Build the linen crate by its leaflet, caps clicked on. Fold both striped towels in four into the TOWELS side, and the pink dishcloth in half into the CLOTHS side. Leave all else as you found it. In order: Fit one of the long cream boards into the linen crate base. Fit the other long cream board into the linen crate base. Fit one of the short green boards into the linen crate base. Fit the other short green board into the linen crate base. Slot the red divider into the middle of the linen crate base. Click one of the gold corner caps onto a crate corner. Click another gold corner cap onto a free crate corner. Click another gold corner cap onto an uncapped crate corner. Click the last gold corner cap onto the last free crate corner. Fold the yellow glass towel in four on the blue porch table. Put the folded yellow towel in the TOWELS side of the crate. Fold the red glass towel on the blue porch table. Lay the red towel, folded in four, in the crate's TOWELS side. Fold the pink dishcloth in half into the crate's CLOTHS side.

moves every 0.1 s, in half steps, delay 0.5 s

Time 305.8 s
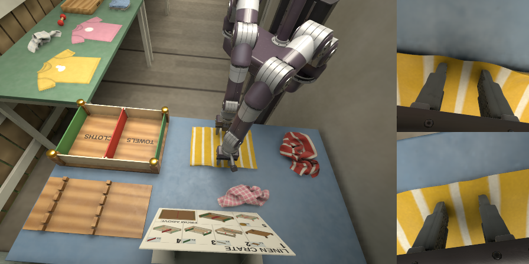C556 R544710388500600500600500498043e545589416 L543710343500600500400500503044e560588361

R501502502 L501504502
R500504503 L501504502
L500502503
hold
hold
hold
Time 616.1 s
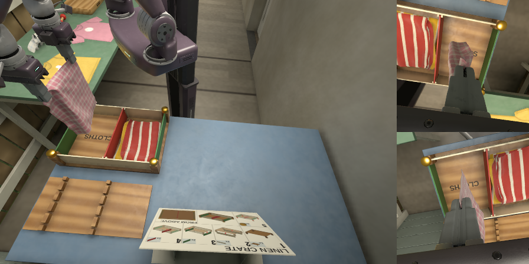C556 R388613397500600500600500494002e401513449 L386614349500600500400500505002e432518384

hold
hold
hold
hold
hold
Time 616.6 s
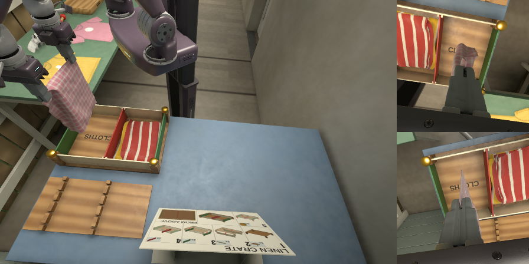C556 R388613397500600500600500494002e401513449 L386614349500600500400500505002e432518384

hold
hold
hold
hold
hold
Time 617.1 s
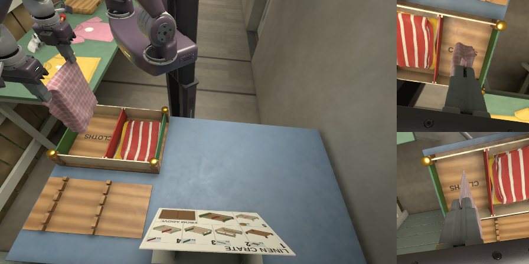C556 R388613397500600500600500494002e401513449 L386614349500600500400500505002e432518384

hold
hold
hold
hold
hold
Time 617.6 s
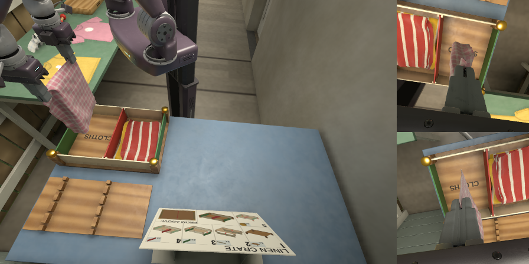C556 R388613397500600500600500494002e401513449 L386614349500600500400500505002e432518384

hold
hold
hold
hold
hold
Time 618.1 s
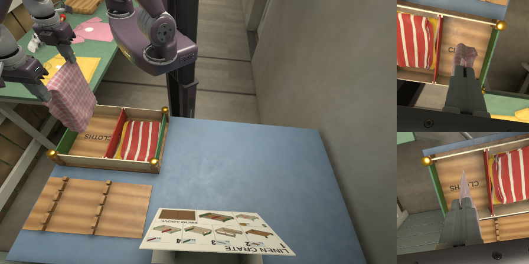C556 R388613397500600500600500494002e401513449 L386614349500600500400500505002e432518384

hold
hold
hold
R507506496 L507508496
R513516491 L512518489
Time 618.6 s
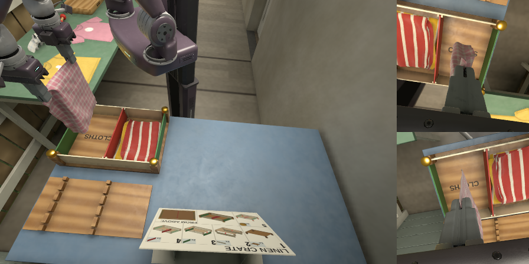C556 R388613397500600500600500494002e401513449 L386614349500600500400500505002e432518384

R520524483 L520528483
R524528479 L524534479
R526532478498498501500 L524536476
R524534479 L524538479
R521536482 L524542482
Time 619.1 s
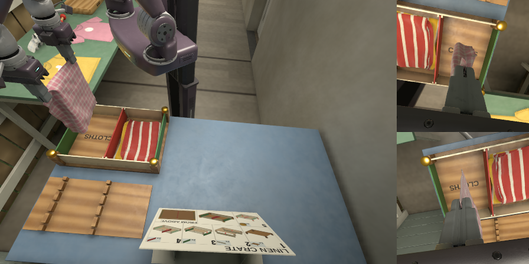C556 R389614396500600500600500494002e402514447 L387615348500600500400500505002e432519383

R519538486499500498500 L520542483
R516540488 L516544488
R515542492 L513546491498498501500
R512542495 L512548495
R510544496 L512550495
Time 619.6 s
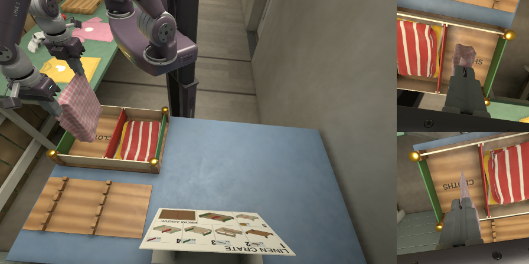C556 R395624390499600501600501495002e404519438 L393626342500600500400500506002e431523377

R510544496 L510548496
R510542496 L510546496
R507534499 L509536498
R506522500 L506524500
R503510503 L503510503
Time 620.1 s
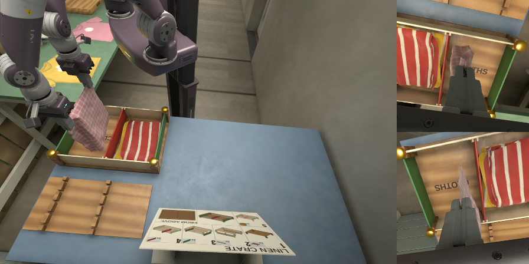C556 R399636386500600501600500495002e404527430 L397640338500600500400500505002e429531371

hold
R501498504
hold
hold
hold
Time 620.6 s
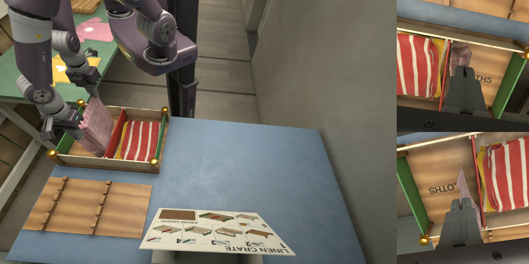C556 R401645385500600500600500495002e405532426 L399650337500600500400500505002e427536367

hold
hold
hold
L500498503
R498498504
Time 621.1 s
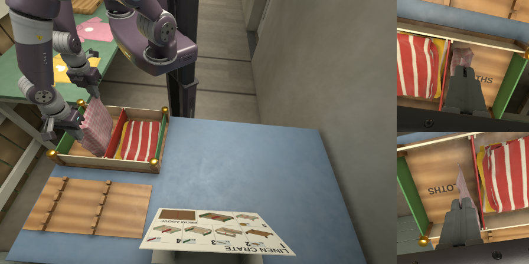C556 R401645385500600500600500495002e405532426 L399650337500600500400500505002e427536367

L498498504
hold
hold
hold
hold
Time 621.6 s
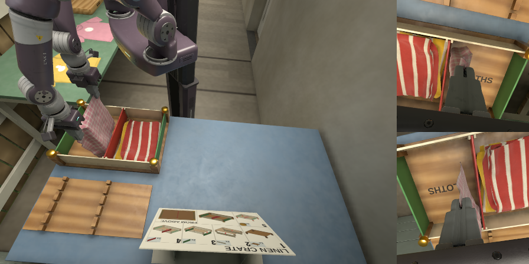C556 R401645385500600500600500495002e405532426 L399650337500600500400500505002e427536367

hold
hold
hold
hold
hold
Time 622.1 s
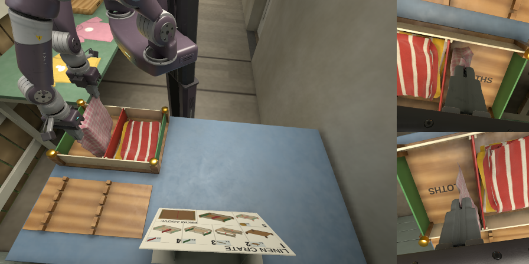C556 R401645385500600500600500495002e405532426 L399650337500600500400500505002e426536367

R501502504 L500502503
R500508506 L500508503
R500514506 L500512506
R499516508 L498514507
R498516513 L498514510
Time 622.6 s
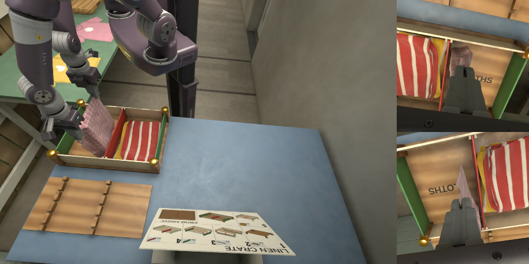C556 R401645385500600500600500495002e405532426 L399650337500600500400500505002e426536367

R498514515 L498514515
R497510518 L497510518
R496508520 L496506520
R494506521 L496506520
R494506521 L493506519
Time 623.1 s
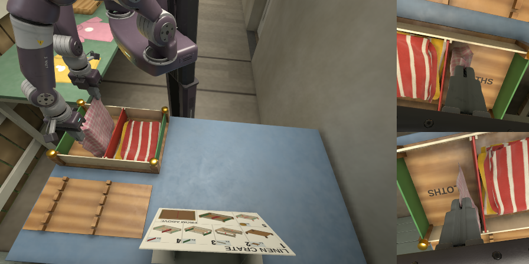C556 R401649386500600500600500495002e404534424 L398654338500600500400500505002e425539367

R492506518 L493506519
R492506518 L492506518
R490508516 L490508516
R489508518 L489508515
R488508516 L488506516
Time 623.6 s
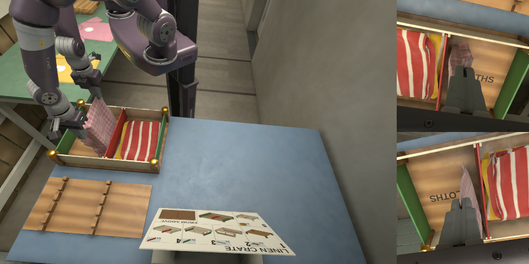C556 R399652391500600500600500495002e403535425 L397657343500600500400500505002e423540368

R488508513 L488506516
R488508516 L488508513
R488506516 L488508513
R492504512 L489504512
R495504510 L495502510
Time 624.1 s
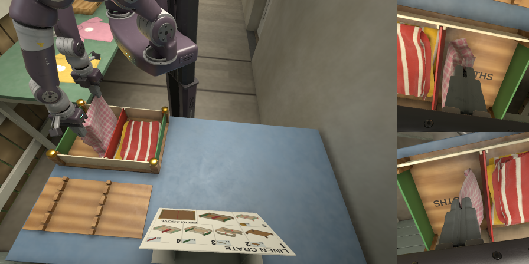C556 R396655395500600500600500495002e401535425 L394659347500600500400500505002e420541370

R497502505 L500500506
hold
hold
hold
L500498503
